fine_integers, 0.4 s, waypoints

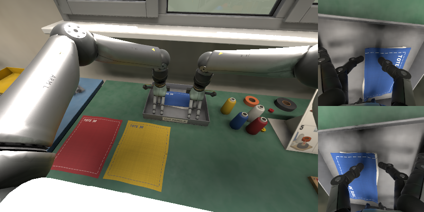R 646 -112 842, 14 0 -99, -99 0 -14, 34, tips 0 -27 145, 23 102 130, 0 25 146, -23 102 130. L 647 89 841, 15 1 -99, 99 1 15, 33, tips 0 26 145, 23 -101 131, 0 -25 147, -23 -102 130. Base. Camera 134 12 1372, 65 11 -75, 16 -99 0
64630,-11190,84232,-21515,21432,-1514,3406,0,-2673,14485,2303,10202,12958,0,2503,14638,-2303,10164,12990,64742,8897,84097,21390,21558,1650,3336,0,2621,14479,2303,-10096,13072,0,-2485,14707,-2303,-10214,12966,0,0,0

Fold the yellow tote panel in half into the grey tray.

61159,-10707,92144,-22140,22026,-387,3314,0,-2659,14495,2303,10240,12942,0,2403,14638,-2303,10208,12952,61350,9358,91979,22002,22159,452,3387,0,2642,14468,2303,-10320,12851,0,-2468,14715,-2303,-10310,12908,12,-1,1
